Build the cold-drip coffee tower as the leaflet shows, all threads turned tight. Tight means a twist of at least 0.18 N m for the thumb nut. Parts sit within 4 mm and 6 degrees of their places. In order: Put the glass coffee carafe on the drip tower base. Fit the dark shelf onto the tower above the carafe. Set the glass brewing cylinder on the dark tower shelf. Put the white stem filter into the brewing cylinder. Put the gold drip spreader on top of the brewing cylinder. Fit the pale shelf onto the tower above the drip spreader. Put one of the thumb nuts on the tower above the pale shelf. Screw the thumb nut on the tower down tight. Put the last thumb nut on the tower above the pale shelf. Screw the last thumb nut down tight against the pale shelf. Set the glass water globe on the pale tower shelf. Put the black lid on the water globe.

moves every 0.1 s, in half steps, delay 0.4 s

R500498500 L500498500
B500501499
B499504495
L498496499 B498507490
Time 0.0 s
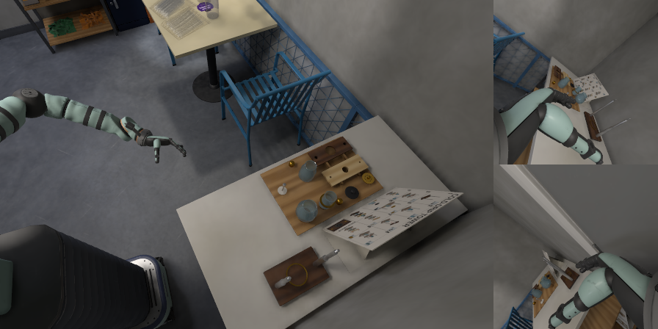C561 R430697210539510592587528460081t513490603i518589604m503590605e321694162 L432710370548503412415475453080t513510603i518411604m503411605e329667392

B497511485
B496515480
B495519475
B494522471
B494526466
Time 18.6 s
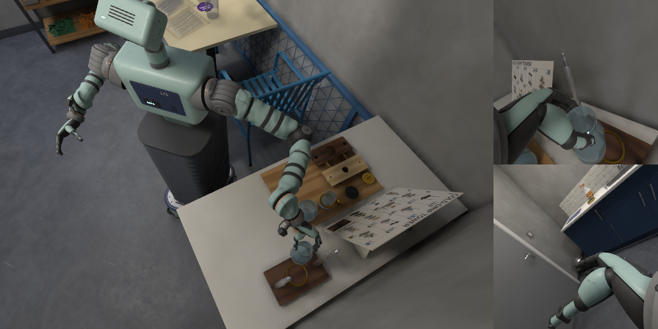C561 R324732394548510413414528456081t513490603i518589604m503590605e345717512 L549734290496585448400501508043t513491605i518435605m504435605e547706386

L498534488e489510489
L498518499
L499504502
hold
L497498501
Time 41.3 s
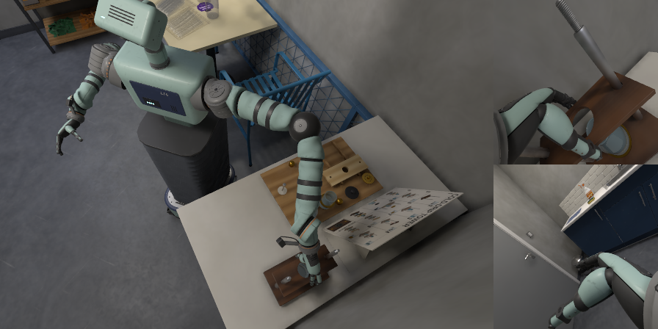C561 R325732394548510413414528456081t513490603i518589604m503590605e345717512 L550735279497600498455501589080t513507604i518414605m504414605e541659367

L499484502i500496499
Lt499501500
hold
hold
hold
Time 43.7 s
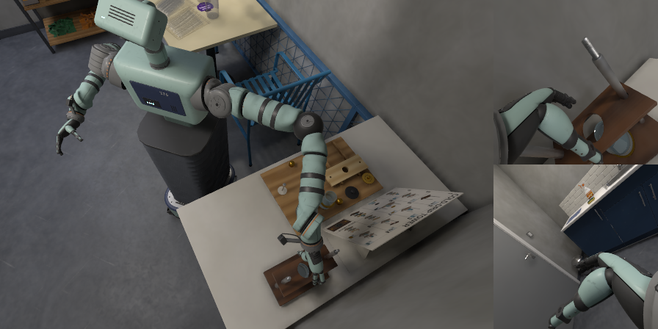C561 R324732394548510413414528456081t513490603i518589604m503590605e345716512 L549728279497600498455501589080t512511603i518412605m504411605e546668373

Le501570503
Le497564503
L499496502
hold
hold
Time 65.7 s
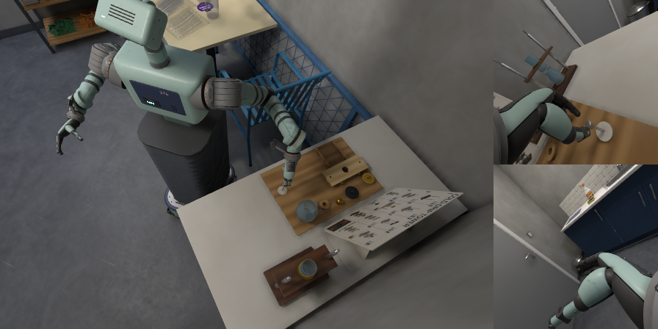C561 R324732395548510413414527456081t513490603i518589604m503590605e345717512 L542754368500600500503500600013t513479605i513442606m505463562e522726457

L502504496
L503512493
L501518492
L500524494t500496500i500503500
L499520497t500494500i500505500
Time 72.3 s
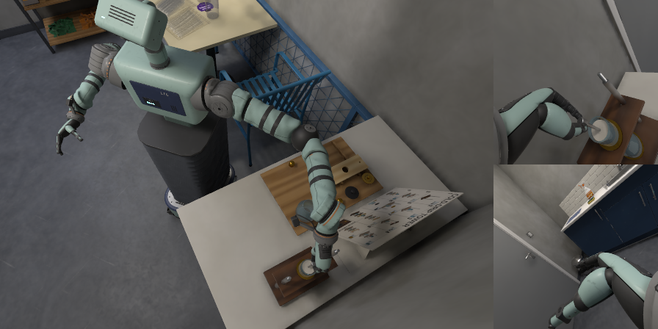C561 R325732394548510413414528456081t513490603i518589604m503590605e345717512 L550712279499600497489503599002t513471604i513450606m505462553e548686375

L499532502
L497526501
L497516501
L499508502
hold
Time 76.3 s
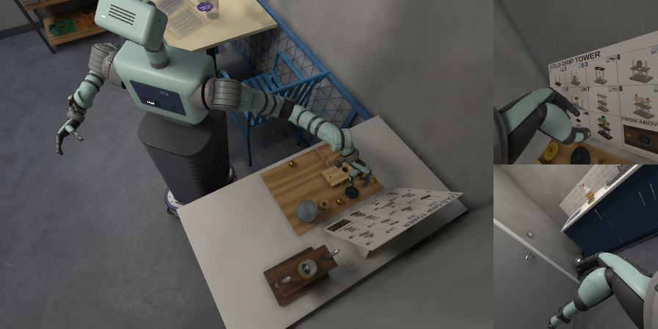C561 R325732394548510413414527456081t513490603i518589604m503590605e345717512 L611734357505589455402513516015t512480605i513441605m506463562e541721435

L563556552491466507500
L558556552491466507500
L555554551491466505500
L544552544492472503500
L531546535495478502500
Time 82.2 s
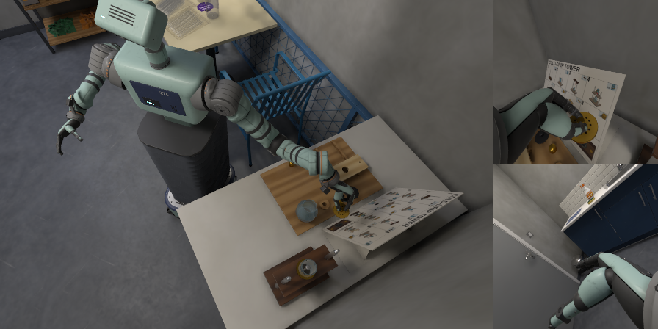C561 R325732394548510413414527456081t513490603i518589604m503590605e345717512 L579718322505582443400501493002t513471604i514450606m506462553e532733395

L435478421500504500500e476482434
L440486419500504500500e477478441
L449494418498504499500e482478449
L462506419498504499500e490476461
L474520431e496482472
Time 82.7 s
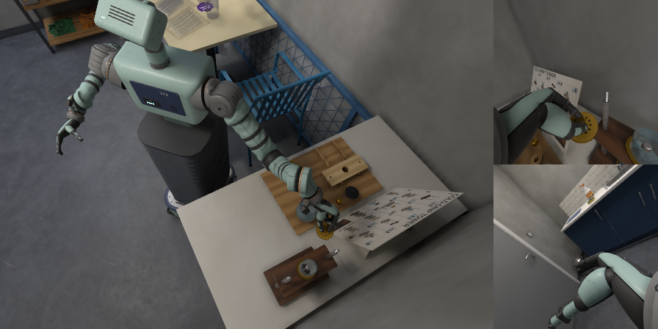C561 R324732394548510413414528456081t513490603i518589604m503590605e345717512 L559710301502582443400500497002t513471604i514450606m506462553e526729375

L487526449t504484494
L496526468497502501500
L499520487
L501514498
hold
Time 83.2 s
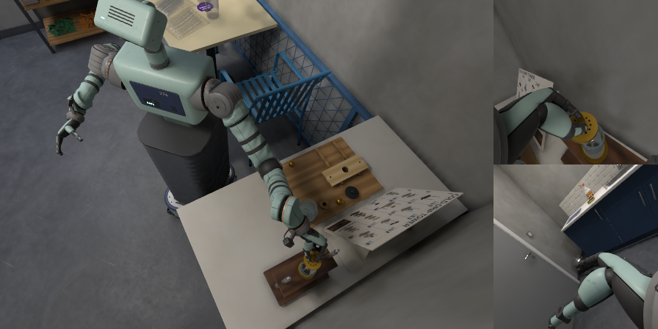C561 R324732394548510413415528456081t513490603i518589604m503590605e345717512 L550714281501582443400501499002t513471604i514450606m506462553e523724365

hold
hold
hold
hold
L500496504
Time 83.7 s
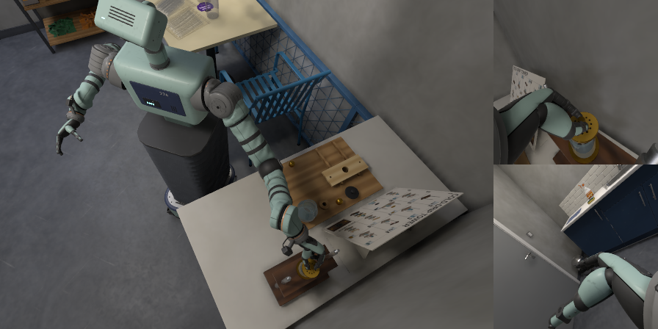C561 R324732394548510413415528456081t513490603i518589604m503590605e345717512 L550718279500582442400500500002t515471604i514450606m506462553e523724366

L500496506
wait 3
L499498502503500497500t501484494
L497500503504500495500
L496502505502500494500
L498504506502500496500
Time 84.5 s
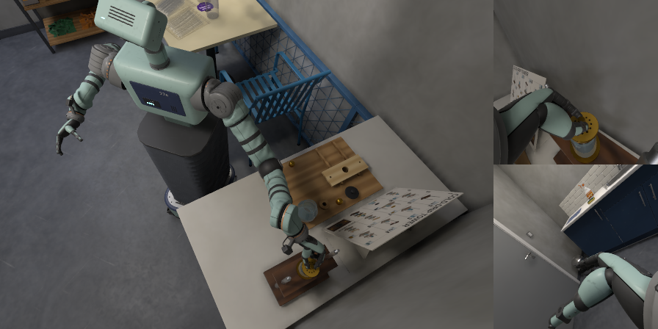C561 R324732394548510413415528456081t513490603i518589604m503590605e345717512 L550718279500582442400500500002t515471604i514450606m506462553e523725366

L498506504503500499500
L499508502
L499506502
L499502502
hold
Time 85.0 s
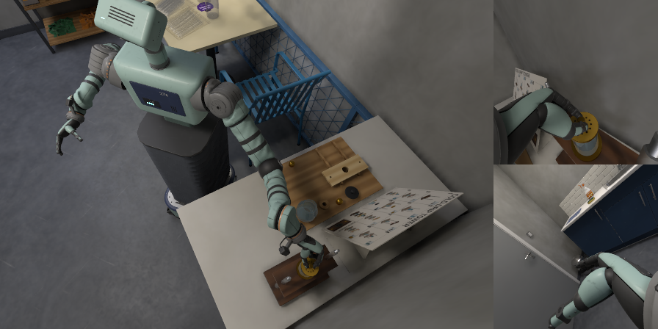C561 R324732394548510413415528456081t513490603i518589604m503590605e345717512 L550719280503583445400504500002t514471604i514450606m506462553e523725367

hold
L499498502t501492498i501509497
L499500502t501500500i500501500
Lt500501500i500499500
L500496500t500501500i500498500
L500488500t499502500i500498500
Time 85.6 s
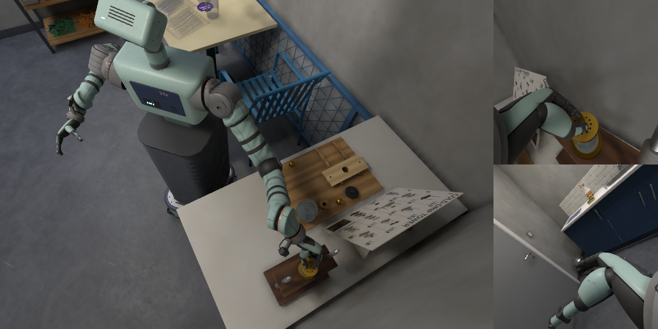C561 R324732394548510413415528456081t513490603i518589604m503590605e345717512 L549721280503583445400504500002t514471604i514450606m506462553e523726367

L500476500t500502500i500497500
L499464502t499507500i499493500m500501503
L499456502m500502506e502482486
L499454502t499505500m500502506
L499454502m500501506
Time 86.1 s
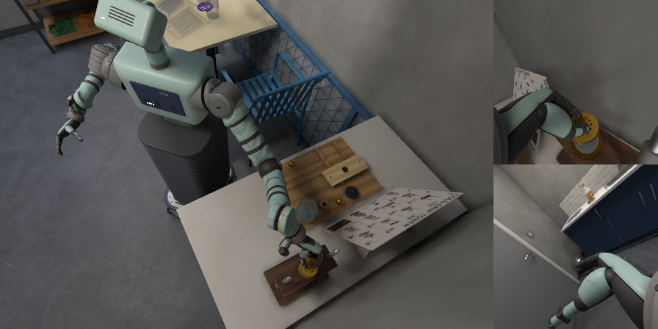C561 R324732394548510413414528456081t513490603i518589604m503590605e345717512 L550719280503584445400504500006t514474605i514447606m506462553e523725366

L499462502t499501500m499500504
L500472500
Lm500499502
L499494502
hold
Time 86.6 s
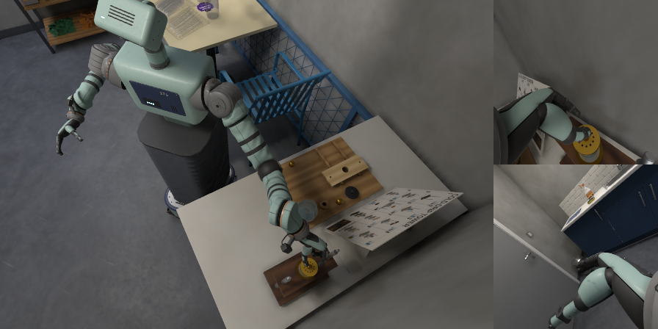C561 R324732394548510413414528456081t513490603i518589604m503590605e345717512 L549708280503584445400504500014t513480605i513441606m506464560e522721361

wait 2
Lt500503500i500496500m499500503
Lt500512501i501486501m499497518
Lt500523500i503477500m498482535
Lt500527499i504475499m498454539
Lt500521497i505484498m500454526
Li505491498m502466510
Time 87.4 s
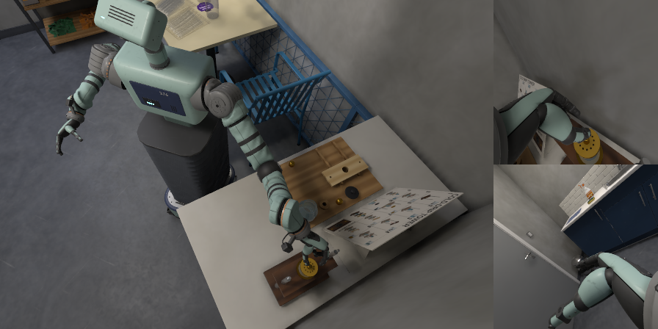C561 R324732394548510413415528456081t513490603i518589604m503590605e345717512 L549707280503583445400504500017t513481605i513439606m505463564e521720361

Lt500504499m502482500
hold
L501494503
L507480509501504498500
L514464519503506497500
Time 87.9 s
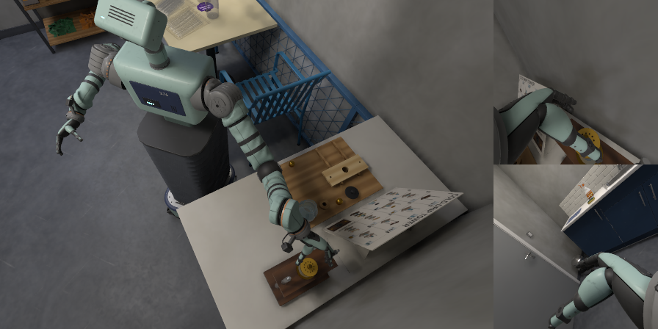C561 R324732394548510413415528456081t513490603i518589604m503590605e345717512 L549707280503583445400504500080t513510603i519413605m505417606e521720361

L527454535503508497500
L538450550505512498500e527486513
L549460566508514497500e535490525
L556476575509514495500e536502539
L558496580509516495500e535512551
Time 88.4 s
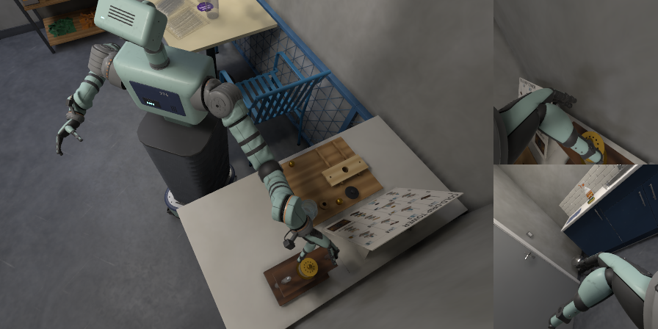C561 R324732394548510413415528456081t513490603i518589604m503590605e345717512 L552702283502584446400505503080t513510603i520411604m505411605e523718361

L559514583509516495500e534520564
L557530582509516495500e530526573
L555540581510516496500e524528577
L551544580510518496500
L550548579510518496500
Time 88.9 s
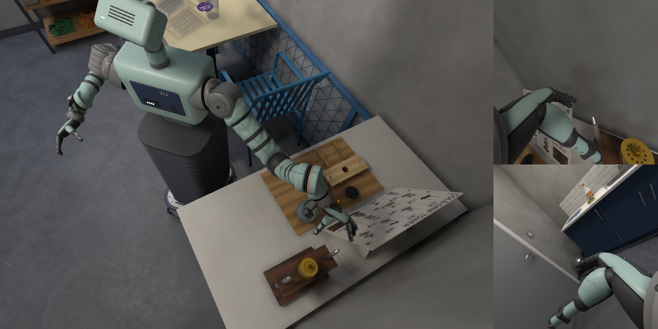C561 R324732394548510413415528456081t513490603i518589604m503590605e345717512 L566696302498588452402508518080t513510603i520411604m505411605e533720373

L548552578511518494500
L547554576511518494500
L545554575511520494500
L545556575511520494500
L543556574511520494500
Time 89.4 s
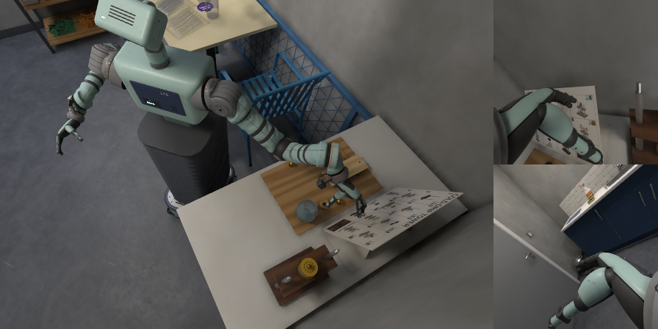C561 R325732394548510413415527456081t513490603i518589604m503590605e345717512 L581709325495592461407510536080t513510603i520411604m505411605e537728395

L541556573511522494500
L540558575514524493500
L540558575514524493500e493504543
L541558573514522493500e494502534
L541558573514524493500e499496534
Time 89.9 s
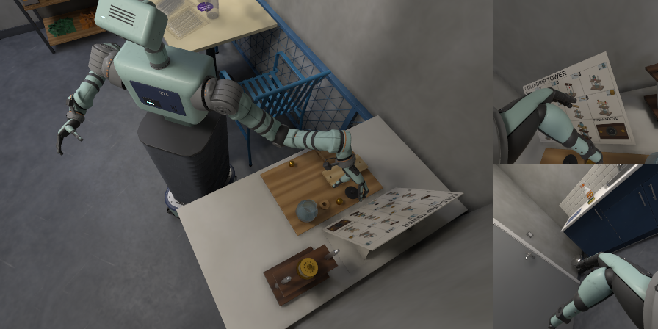C561 R325732394548510413415527456081t513490603i518589604m503590605e345717512 L594725347494596472417511554080t513510603i520411604m505411605e536732414

L540556575514526493500e502492531
L538558574514526493500e505490526
L537558574515524491500e506488522
L536556571515524491500e508484516
L529552560512522492500
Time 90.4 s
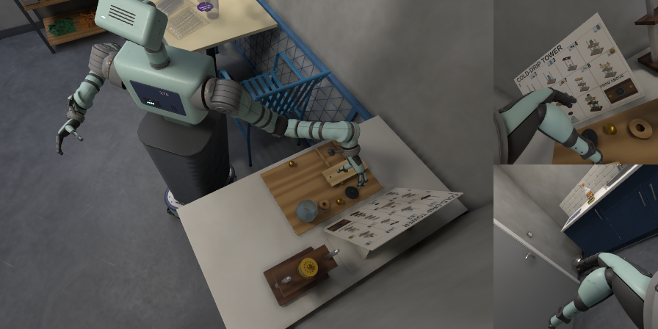C561 R325732394548510413415527456081t513490603i518589604m503590605e345717512 L606743369494599485432507573080t513510603i520411604m505411605e535731424

L522546546509516493500
L515534528506510496500
L505522513505506498500
L500510504
hold
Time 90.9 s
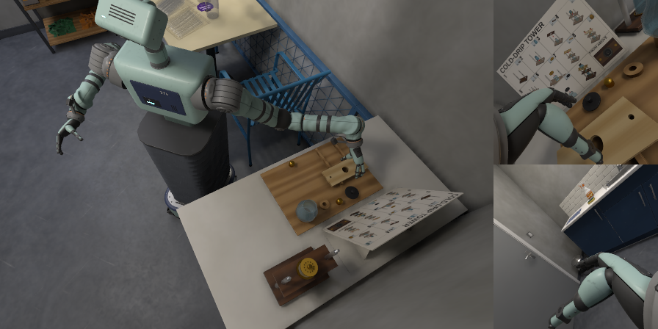C561 R325732395548510413414527456081t513490603i518589604m503590605e345717512 L616759388499600497451502587080t513510603i520411604m505411605e538727428

hold
hold
hold
hold
L498496495
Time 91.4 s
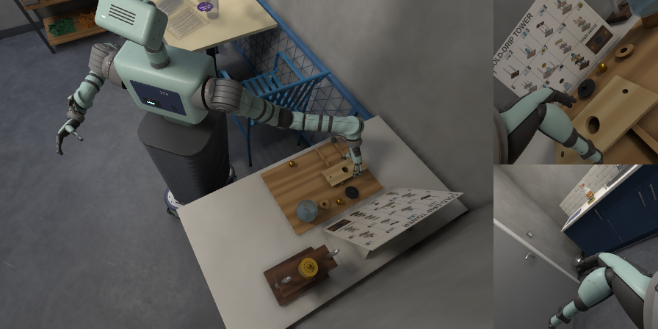C561 R325732395548510413414527456081t513490603i518589604m503590605e345717512 L617764391500600500454500589080t513510603i520411604m505411605e538727428

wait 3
L494506498
L493516497
L493526497
L494532498t500498501i500503501m500503500
L496526498t500496501i500505501m500506500
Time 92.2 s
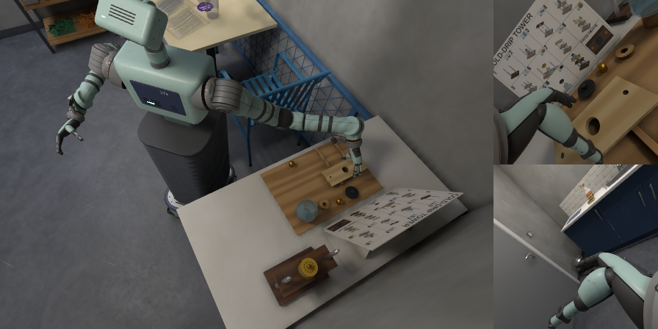C561 R325732394548510413414527456081t513490603i518589604m503590605e345717512 L617764391500600500454500589080t513510603i520411604m505411605e538727428

L498516499t500496501
L498506499t500496501i500505500m500506500
L498502499t500499500i500499500m500506500
Lt500493502i499503501m500504501
Lt501480504i499510502m500509501
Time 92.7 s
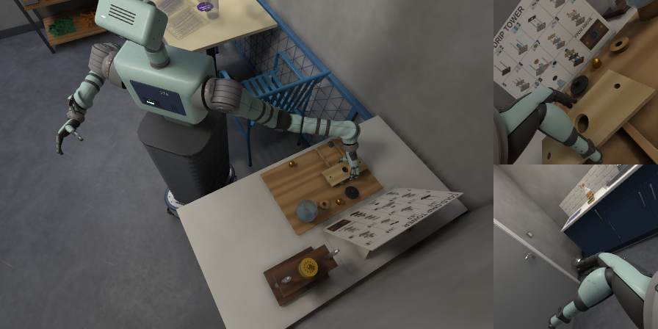C561 R325732394548510413414527456081t513490603i518589604m503590605e345717512 L616772391500600500454500589080t513509604i520415605m505414605e537729426

Lt501466503i499517502m500515500
Lt501464502i499518502m500518499
L499498497t501464501i499518501m500518498
L499492497m500519498
L499482497
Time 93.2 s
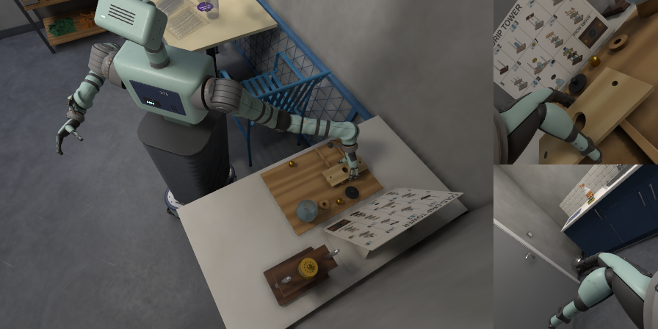C561 R324732395548510413415527456081t513490603i518589604m503590605e345717512 L616773391501600500454500589078t513507604i520417606m505417605e537729426

L495466491
L490454483e500502500
L484442470e500502496
L479432457
L472426443
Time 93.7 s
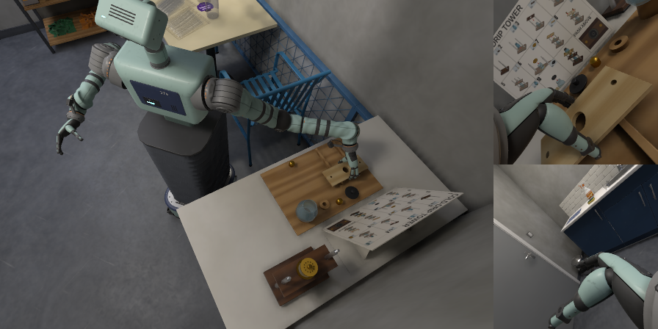C561 R325732394548510413414527456081t513490603i518589604m503590605e345717512 L616770390500600500454500589075t513505605i520417605m505418605e537729427

L468424435
L466424432499502502500
L464426429e515488478
L464426429t499466501e518486473
L463426428
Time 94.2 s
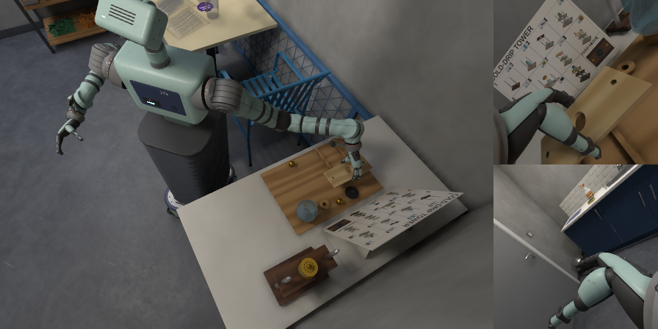C561 R325732394548510413414527456081t513490603i518589604m503590605e345717512 L611754379501600500454500589075t513505605i520417605m505418605e537728426

L461428427
L461432427
L459432427e522472463
L457434426
L455436425500502500500
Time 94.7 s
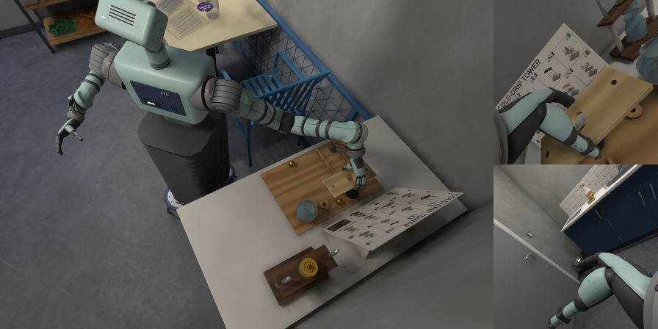C561 R325732394548510413414527456081t513490603i518589604m503590605e345717512 L601734360500600500454500589075t512505605i520417605m505418605e543723420

L453440424
L452442424
L452442422e513458447
L450446421e508460443
L449450420t502466501
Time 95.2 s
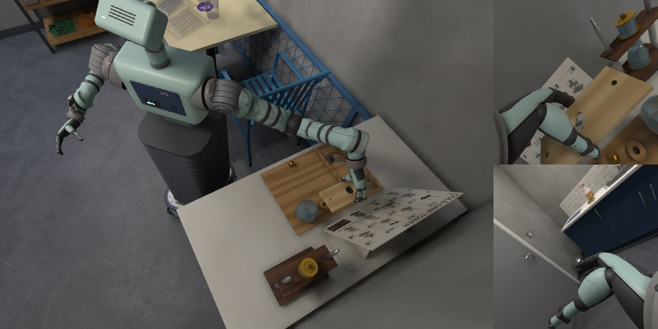C561 R325732394548510413414527456081t513490603i518589604m503590605e345717512 L590717339500600501455499589075t512505605i520417605m505417605e549713409

L446454421
L444456421
L443462418
L441468417497502501500e488456441
L439476418
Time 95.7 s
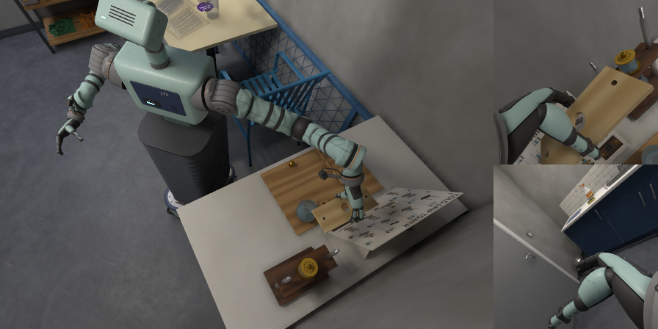C561 R325732394548510413414527456081t513490603i518589604m503590605e345717512 L577703317500600501455499589075t512505605i520417605m505418605e552700394

L437486418
L439498423
L443506433
L454516449
L468522463
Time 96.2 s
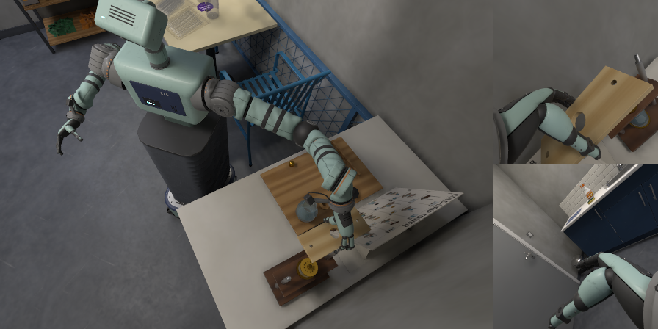C561 R325732394548510413414527456081t513490603i518589604m503590605e345717512 L561696294500600501455499590075t512505605i520417605m505418605e549686377

L482522480
L492518494
hold
hold
L497496501
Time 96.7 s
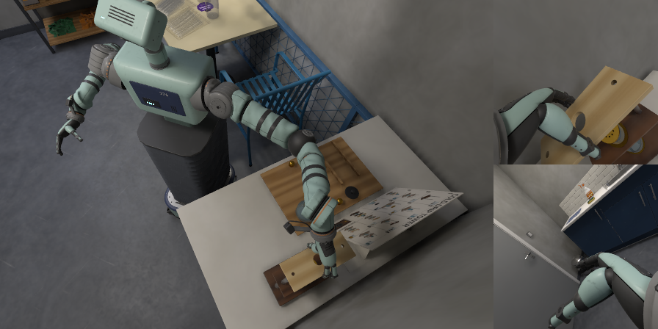C561 R324732394548510413414528456081t513490603i518589604m503590605e345717512 L549700279500600500456500590075t512505605i520417605m505418605e544685368

L497496501
hold
hold
L500494504
L500494506
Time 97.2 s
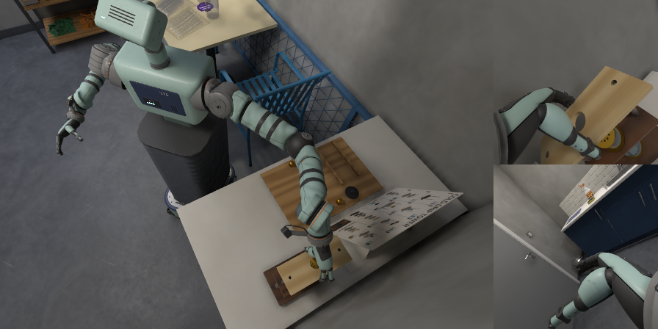C561 R324732394548510413414528456081t513490603i518589604m503590605e345717512 L548702278500600500456500590075t512505605i520417605m505418605e544686368

Lt501467501i500518502m499519499
hold
hold
L499496502501500498500
L502498501502500494500
L502500501502500494500
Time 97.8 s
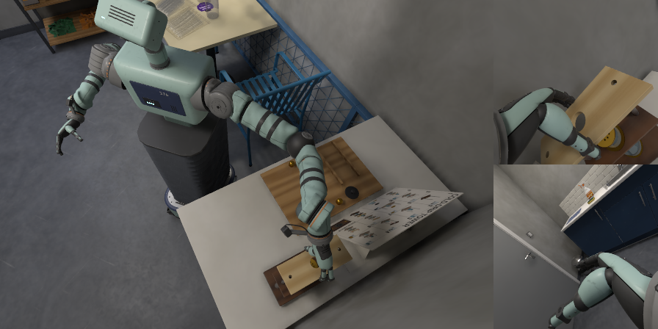C561 R325732394548510413414528456081t513490603i518589604m503590605e345717512 L549702279500600500456500590075t512505605i520417605m505418605e544686368

L501502503502500494500
L499504502
L499506502
L499506502
L499506502e497512497
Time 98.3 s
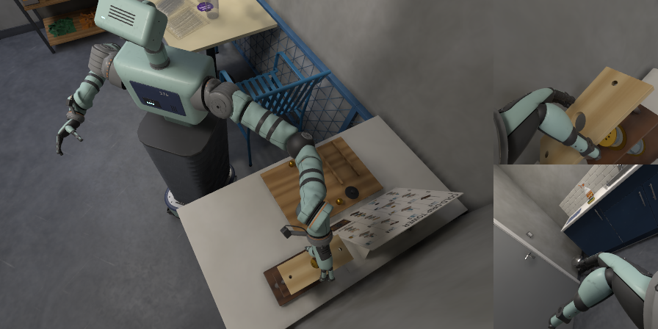C561 R325732394548510413414528456081t513490603i518589604m503590605e345717512 L549703279503600501456500590075t512506605i521417606m505418605e544686368

L499506502
L497508501
L497506501
L499506502
L498506504
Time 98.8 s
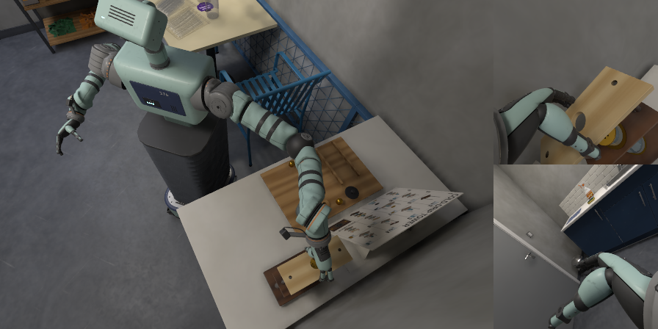C561 R325732394548510413414528456081t513490603i518589604m503590605e345717512 L549706279504600502456500590075t512506605i521417606m505418605e543688368

L498506504
L499506502
L499504502
L499502502
hold
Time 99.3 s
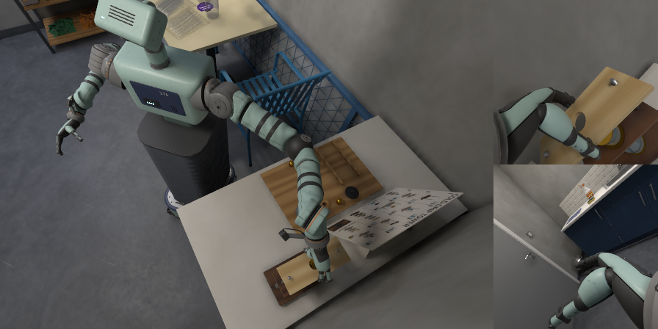C561 R325732394548510413414528456081t513490603i518589604m503590605e345717512 L549709279504600502456500590075t512506605i521417606m505418605e544690369

hold
hold
hold
hold
L497498501
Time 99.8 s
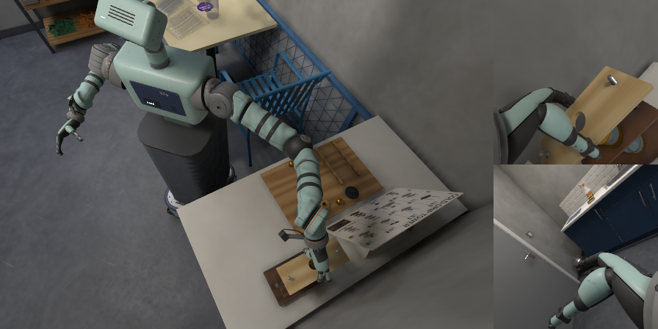C561 R324732394548510413414528456081t513490603i518589604m503590605e345717512 L549710279504600502456500590075t512506605i521417606m505418605e543691369

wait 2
Lt502468502
hold
L499500502t501484502i499509501m500509500
Lt500499500i500499500m500499500
Lt500501500
Lt500501500i500498500m500498500
L499492502t500501500i500499500m500498500
L499480502t500501500i500498500m500498500
L500466506i500498499m500497500
L498456516m500496500
L498454536t500495501i499507501m500506500
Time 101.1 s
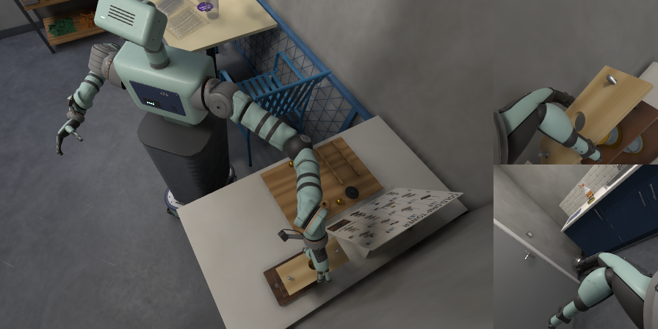C561 R324732394548510413414528456081t513490603i518589604m503590605e345717512 L549711279504600502456500590080t513509604i521414605m505415605e544691369

L497460559t500489501i500511500m500512500
L496474578t500486501e531500561
L495492595502502501500t500488500m500512500e530526573
L497514601t500490500i500505499m500512500
L499534601t500490500i500510500m500512500
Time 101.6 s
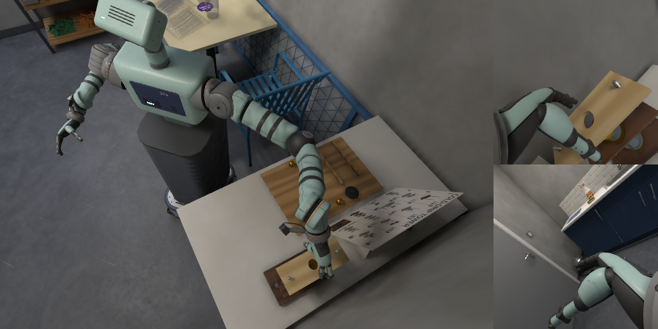C561 R324732394548510413415528456081t513490603i518589604m503590605e345717512 L549702284504600502456500590078t513507604i520418607m505415605e547685374

L501546598502500501500t500490500i500512500m500505500
L502556594501502503500t500497500i500504500m500505500
L501562591t500497500i500504500e488574586
L500566589m500502500e477574586
L501570587502502501500t501488498i499508499m500505499e466572588
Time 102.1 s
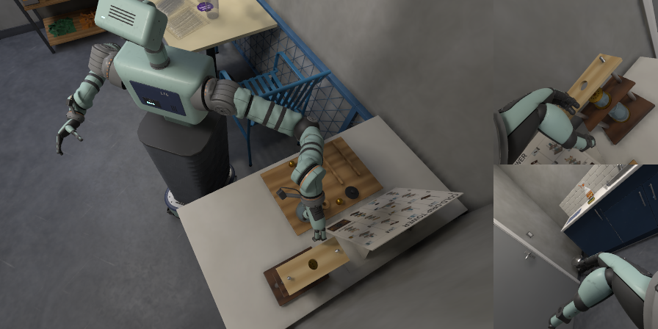C561 R325732394548510413415527456081t513490603i518589604m503590605e345717512 L548705310504600501457501590044t513490605i520431606m505434605e553698396

L503570586t500499500i500502500m500501500e456568590
L504570584502502501500t500499500e447564591
L504570584t499504500i500497500e436558591
L504568584501502503500e426552589
L504566584t500501500m500499500e419542586
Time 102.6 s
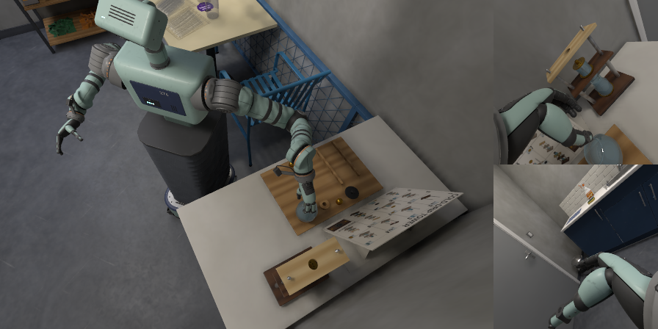C561 R325732394548510413414527456081t513490603i518589604m503590605e345717512 L549723335503600500459501591030t513482604i520439605m505439605e545719421

L507564587502502501500e414532581
L509560588502504501500e413522574
L508558590e424498579
L510554591502502501500e433478583
L513548594501502503500e434478570
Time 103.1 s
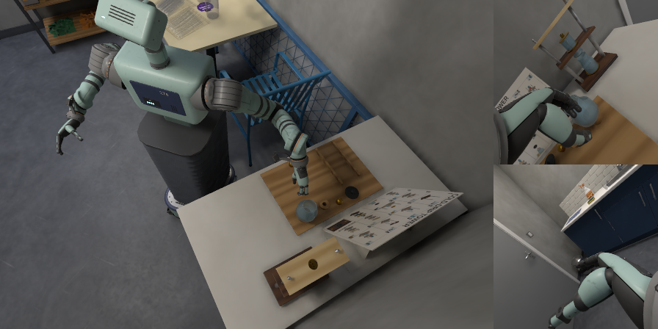C561 R324732394548510413414527456081t513490603i518589604m503590605e345717512 L551743359502600500460500592034t513484604i520437605m505438605e524733445

L515542595499504502500e432482554
L512536585
L510532571502502501500e462474539
L507530551e484470534
L506524528e493478521
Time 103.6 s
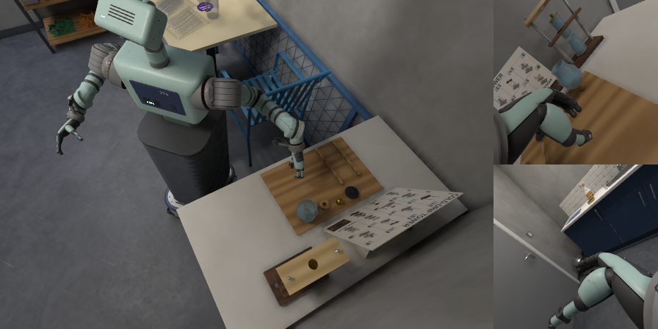C561 R324732395548510413415527456081t513490603i518589604m503590605e345717512 L554758385500600500463500593034t513484605i520437605m505437605e503730465

L504514512e498488510
L501506503
hold
hold
hold
